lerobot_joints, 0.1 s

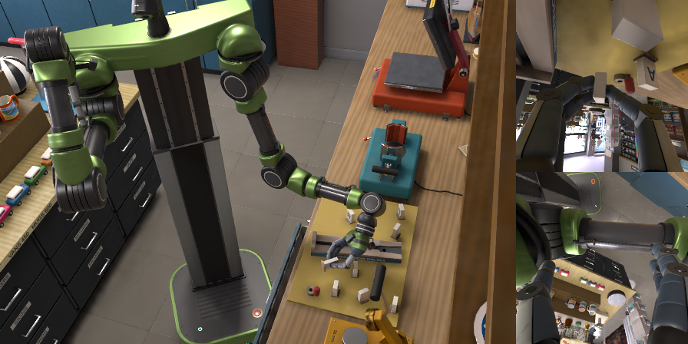R joints 8 91 122 5 107 -5, 230 -250 1618, 0 0 -100, 100 0 0, 126, tips 0 -75 146, 12 74 147, -12 74 147. L joints 46 9 85 56 -91 149, 450 381 945, -4 -68 -74, 100 -6 0, 9, tips 0 11 145, 12 -15 147, -12 -14 146. Torso joints 749. Base. Camera 1437 -13 2437, -70 12 -70, 26 96 -8
{"right_j1.pos": 8.0, "right_j2.pos": 90.9, "right_j3.pos": 122.4, "right_j4.pos": 5.3, "right_j5.pos": 107.0, "right_j6.pos": -4.6, "right_grip.pos": 100, "right_thumb_x.pos": 0.0, "right_thumb_y.pos": -74.8, "right_thumb_z.pos": 145.6, "right_index_x.pos": 11.5, "right_index_y.pos": 73.6, "right_index_z.pos": 146.7, "right_middle_x.pos": -11.5, "right_middle_y.pos": 73.6, "right_middle_z.pos": 146.7, "left_j1.pos": 45.8, "left_j2.pos": 8.9, "left_j3.pos": 84.9, "left_j4.pos": 55.6, "left_j5.pos": -90.5, "left_j6.pos": 149.2, "left_grip.pos": 7, "left_thumb_x.pos": 0.0, "left_thumb_y.pos": 11.2, "left_thumb_z.pos": 145.0, "left_index_x.pos": 11.5, "left_index_y.pos": -15.4, "left_index_z.pos": 146.6, "left_middle_x.pos": -11.5, "left_middle_y.pos": -14.4, "left_middle_z.pos": 146.4, "t1.pos": 748.6, "forward.pos": 0.0, "left.pos": 0.0, "turn_left.pos": 0.0}

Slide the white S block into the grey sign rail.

{"right_j1.pos": 8.1, "right_j2.pos": 90.9, "right_j3.pos": 122.4, "right_j4.pos": 5.4, "right_j5.pos": 106.9, "right_j6.pos": -4.6, "right_grip.pos": 100, "right_thumb_x.pos": 0.0, "right_thumb_y.pos": -74.8, "right_thumb_z.pos": 145.6, "right_index_x.pos": 11.5, "right_index_y.pos": 73.6, "right_index_z.pos": 146.8, "right_middle_x.pos": -11.5, "right_middle_y.pos": 73.6, "right_middle_z.pos": 146.8, "left_j1.pos": 41.4, "left_j2.pos": 5.1, "left_j3.pos": 94.4, "left_j4.pos": 47.6, "left_j5.pos": -88.4, "left_j6.pos": 146.2, "left_grip.pos": 0, "left_thumb_x.pos": 0.0, "left_thumb_y.pos": 0.2, "left_thumb_z.pos": 139.8, "left_index_x.pos": 11.5, "left_index_y.pos": -6.0, "left_index_z.pos": 142.5, "left_middle_x.pos": -11.5, "left_middle_y.pos": -4.9, "left_middle_z.pos": 142.6, "t1.pos": 748.6, "forward.pos": 0.0, "left.pos": 0.0, "turn_left.pos": 0.0}
